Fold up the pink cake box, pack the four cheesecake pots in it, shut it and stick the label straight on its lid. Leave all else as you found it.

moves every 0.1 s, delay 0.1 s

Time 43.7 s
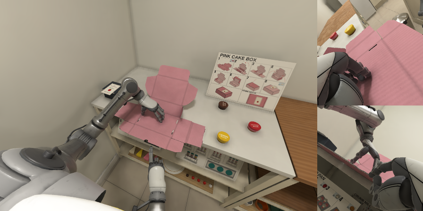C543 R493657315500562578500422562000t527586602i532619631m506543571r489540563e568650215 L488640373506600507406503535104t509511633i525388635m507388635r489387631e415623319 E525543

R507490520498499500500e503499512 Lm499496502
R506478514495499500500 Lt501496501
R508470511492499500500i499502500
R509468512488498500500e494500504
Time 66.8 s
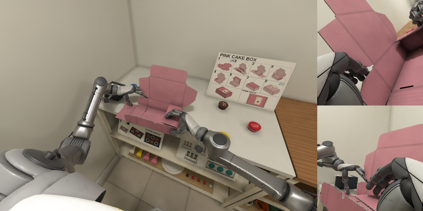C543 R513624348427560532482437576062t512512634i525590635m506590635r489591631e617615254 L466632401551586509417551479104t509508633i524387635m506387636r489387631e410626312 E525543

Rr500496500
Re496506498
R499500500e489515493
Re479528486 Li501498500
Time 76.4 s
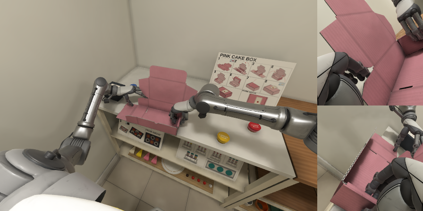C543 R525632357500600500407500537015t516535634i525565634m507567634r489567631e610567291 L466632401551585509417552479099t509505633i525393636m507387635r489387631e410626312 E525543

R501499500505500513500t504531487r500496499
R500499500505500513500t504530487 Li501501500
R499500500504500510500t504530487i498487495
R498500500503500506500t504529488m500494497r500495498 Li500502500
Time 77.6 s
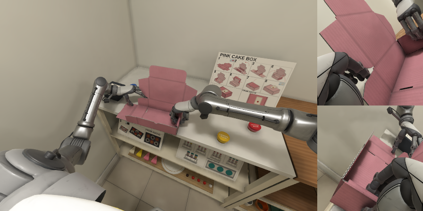C543 R525632358499600500407499537012t516536633i524563634m506565633r489565631e611567290 L466632401551585509417552479097t509506633i524397636m506387635r489387631e410626312 E525543

R499503500t503530487 Li501502501
Rt503530487
Rt503530487
Rt502523491i499492497m500498499r500498500 Li500501500
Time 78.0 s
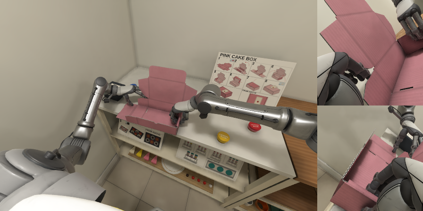C543 R525632358500600500407500537012t516537633i524563634m506565633r489565631e611567290 L466632401551585509417552479097t509506633i525397637m507387635r489387631e410626312 E525543

R498503500499500499500t501508498i500497499m500499500r500499500
R498503501499500498500t500504500i500503501m500504502r500501500
R497502501499500497500t502516495i500497499m500501501r500499500
R497500501498500496500t503529489i499491497m500496499r500498499
R496499501498500495500t504533486i498487495m500493498r500497499
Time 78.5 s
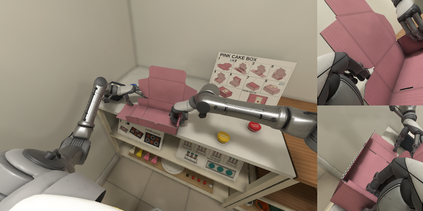C543 R525632358503600499407503537014t516535634i525564634m506566634r489565631e609565292 L466632401551585509417552479097t509506633i524397637m507387635r489387631e410626312 E525543

R495498501498500495500t504532486i498487495r500496499
Rt504533486m500496499r500497499
R497498501499500498500t504533486
Rt504534486i499489496 Li500499500
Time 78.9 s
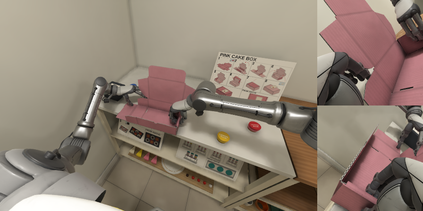C543 R524632358508600497408509537012t516535634i524562633m506564634r489564631e607563294 L466632401551585509417552479097t509506633i524398637m507387635r489387631e410626312 E525543

R498500500500500500500t504533486
R498501500501500501500t504533485 Li500499500m500499500
R499501500501500503500t504533485 Li500498499
R499500500502500506500t504533485 Li500497499
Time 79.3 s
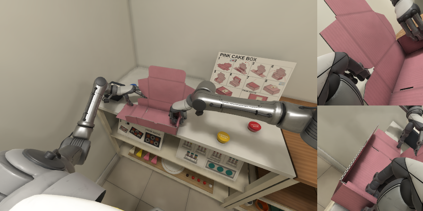C543 R525632358508600497407509537012t516536634i525563634m506564634r489564631e608564293 L466632401551585509417552479098t509506633i524396637m507387635r489387631e410626312 E525543

R500499500503500508500t504533485m500496498 Li500498499
R500498500505500511500t504532485 Li500499500
R500499500505500513500t504531486i498488495 Lm500501500
R500499500505500513500t504531486e513517485
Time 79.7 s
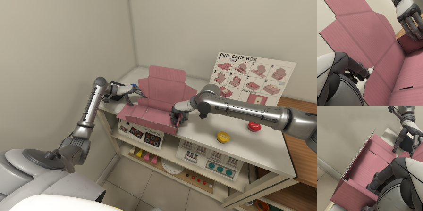C543 R525632357495600502407495537009t517538633i525562634m507564634r489565631e614570288 L466632401551585509417552479098t509506633i524396637m507387635r489387631e410626312 E525543

R498499500505500513500t503529487r500497499
R498499500504500510500t503529487 Li501499500
R497499501503500506500t503528488
R495500502500500499500t503528488r500497499 Li501498499
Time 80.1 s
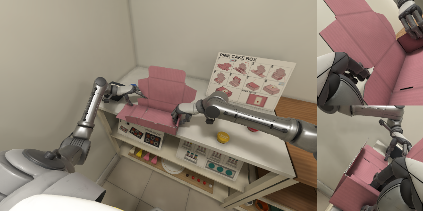C543 R525632357481598508409479536006t517540633i524561633m507563633r489564631e617575283 L466632401551585509417552479098t509506633i524396637m506388635r489387631e410626312 E525543

R494501502497500494500t503527488 Li501497499
R493501502496500490500t503527488 Li501497499m500499500
R493501502496500488500t503527488r500497499 Li501499500
R494501502496500490500t503527488
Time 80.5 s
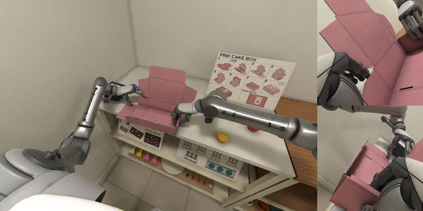C543 R525633357491600504408490537006t517540633i524560633m506563633r489563630e613570288 L466632401551586509417552480099t509506633i524396637m507387635r489387631e410626312 E525543

R495501502497500493500t503528488
Rt503528488m500499500
Rt503528488 Li501498500
R497501501500500500500t503528487
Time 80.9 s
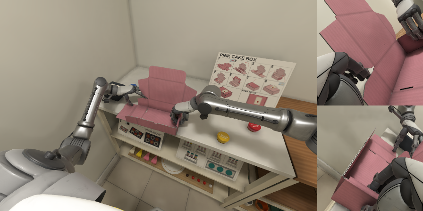C543 R525633357500600500407500537006t517540633i524560633m507562633r489562630e611568290 L466632401551586509417552479099t509506633i524396637m506387635r489387631e410626312 E525543

Rt503528487 Li501497499
Rt502528487 Li500498499
Rt502528488 Li500496499
R497501501500500500500t502528488i499491497 Li500496499m500501500
Rt502528487e497497503 Li500497499
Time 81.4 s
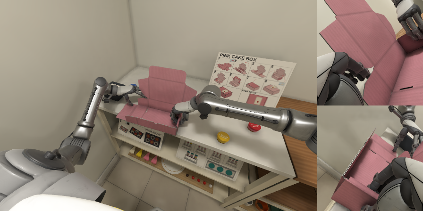C543 R525633357500600500407500537006t517540633i524560633m507562633r489562630e611567290 L466632401551586509417552480100t509506633i525393636m506387635r489387631e410626312 E525543

Rt502528487 Li500497499
Rt502528487
Rt502528487 Li500497499
Rt502528487
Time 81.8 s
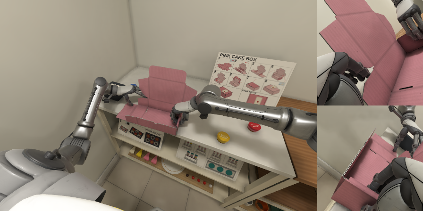C543 R525633357500600500407500537006t517540633i524560633m507562633r489562630e611566290 L466632401551586509417552480099t509505633i524394636m506388635r489387631e410626312 E525543

Rt502528487
Rt501519493i499494498r500499500 Li501499500m500499500
R497501502t500505499i500499500m500499500
Rt500499500i500501500m500501500r500501500
R499501502 Li501498499
R501501502500499500500t500501499i500502500m500502500r500502500
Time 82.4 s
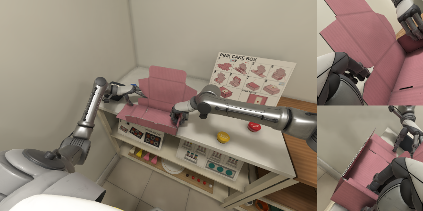C543 R525633358500600500407500537010t516536634i524561633m507563633r489563630e611566290 L466632401551585509417552479099t509505633i525393636m506387635r489387631e410626312 E525543

R502499502i500502500m500502500r500502500 Li500499500
R502495502t500499499i500504500m500504500r500504500 Li500499500
R502484501t499492500i500509501m500509501r500508501 Li500501500
R504474500t498489500i501510502m500509502r500509501 Li500499500
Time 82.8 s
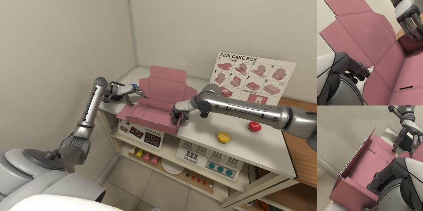C543 R526630358500600500407500536018t516534633i524566633m507568633r489568630e611565290 L466632401551586509417552479099t510505634i525393636m506387635r489387631e410626312 E525543

R510469497500503500500t499493501 Li500499500
R514472495500505500500i500504501r500503500 Li500498499
R513486496500505500500 Li500497499
R508502497i500501500r500501500 Li500496499
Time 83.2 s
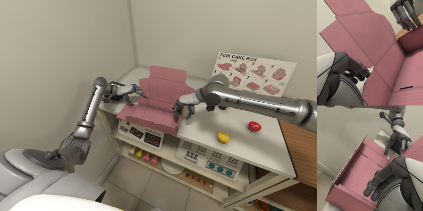C543 R531620357500600501409500542032t515526634i524574635m507574635r489575631e616559288 L466632401551585509417552479100t510505634i524392636m506387635r489387631e410626312 E525543

R504512499499501500500
R502515499 Li501497499
R502517499i500501500m500502502
R502517499 Li500499500
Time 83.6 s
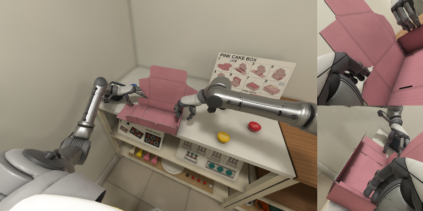C543 R531622358499600501409498542030t515526634i525574635m506571631r489575631e617561287 L467632401551585509417552480101t510505634i525388635m506387635r489387631e411626312 E525543

Rm500506506
R504510498t499497500i500504501m500511507r500504500
R504500498t499495500i500505500m500516507r500505500e499493502 L504508500
R501492499498501498500t500497500i500502500m500515507r500503500 L504507502498499497500
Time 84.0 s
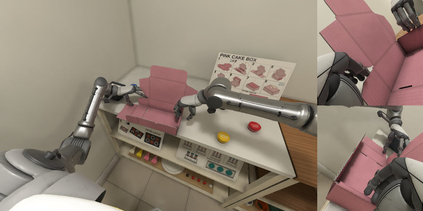C543 R531621357499600501409499542036t514524634i525578636m506573633r489579631e617560287 L467632401551585509417552480101t509505633i525389635m506387635r489387631e411626313 E525543

R494487502499502499500t499496500i500503500m500517505r500504500 L505502508495498498500
R488486505499503500500t500499500i500501500m500512503r500501500 L504495516493497499500
R484490506499503500500t499496500i500504500m500501499r500504500 L498485524492496500500
R483493505500504499500t499494500i500507500m500499498r500506500 L491478526493496501500t500502500
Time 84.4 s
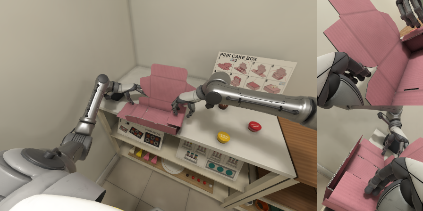C544 R528617358499600500411500545047t514521634i525580635m506589638r489581631e615557287 L467631405550586503417549473102t509506633i525389635m506387635r489387631e411623315 E525543

R487496503t499491500i500510500m500503498r500509500 L489479522495498501500t499504500
R491497501501502500500t498490500i500510500m500507499r500510500 L491485514
Rt498489500i500510500m500509499r500511500 L495492507
Rt498489500i500510500m500510500r500511500
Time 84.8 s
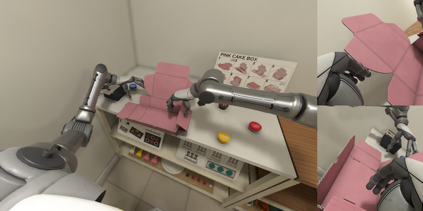C544 R523615360500600500413500549069t512509634i525594636m506594636r489594631e611556291 L463624413549587499418546468104t509510633i525389635m506387635r489387631e412614325 E525543

Rt498489500i500511500m500510500r500510500
Rt498489500i500511500m500511500r500510500
Rt498490499m500511499r500509500
Rt499493499i500506500m500508500r500508500
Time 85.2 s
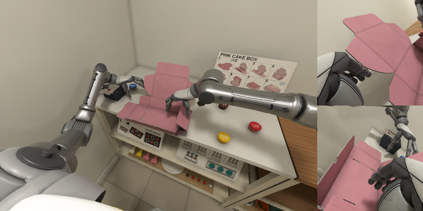C544 R523616360500600500413500549099t509494634i525608636m507608636r489608631e611556291 L463624414549587499418546468104t509510633i525389635m506387635r489387631e411614325 E525543

R500499497i500505499r500505500 L501499497
Rm500502500
Ri500501500
hold
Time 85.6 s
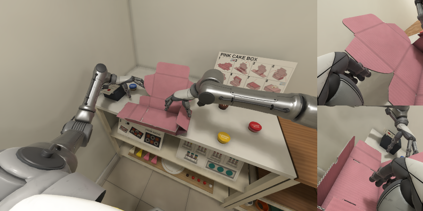C544 R523615359500600500413500549104t509490633i525613635m507613635r489613631e611556290 L463624413549587499418546468104t509510633i525389635m506387635r489387631e411614325 E525543

hold
R501499494500497501500t500503501i500499501m500499500 L503501497498500501500
R503498489500494501500t501505501i500496501m500496500r500496500 L506503496496500502500
R505497482500489501500t501506500i500494500m500495500r500495500 L511507494493501502500
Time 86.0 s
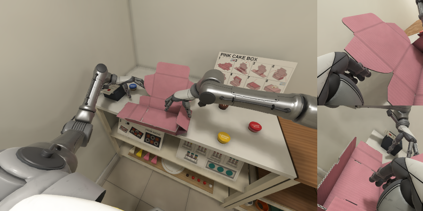C544 R523615357499600500411499545102t509493634i525610635m507611635r489612631e613556289 L464625413548588496417544466104t509510633i525389635m506387635r489387631e412614325 E525543

R505497477501485502500i500494500m500495500r500495500 L514510493492501503500
R506496474501483502500t501503500i500496500m500495500r500495500 L513511491492501503500
R506496473500482502500t501505500i500495500m500495500r500495500 L510511490492501503500
R505497473500482502500t501505500i500495500m500495500r500495500e508502493 L507511489493500503500
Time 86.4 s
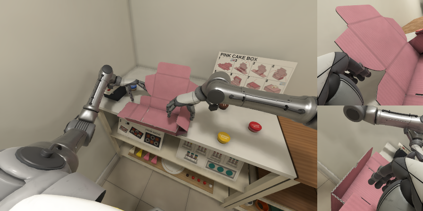C544 R525614348497600501403496523089t510499634i525603636m507604635r489605631e617557286 L469630409545588485415537463104t509510633i525389635m506387635r489387631e414614326 E525543

R505498475500482502500t501505500i500496500m500495500r500495500e505504495 L505510489495500502500
R504500477499482501500t501504500i500496500m500495500r500495500e502504498 L503509489497500501500
R503503479499482500500t501504500i500496500m500495500r500495500 L503509490
R502505481499482499500t500501500i500501500m500499500r500496500 L502508491502500499500
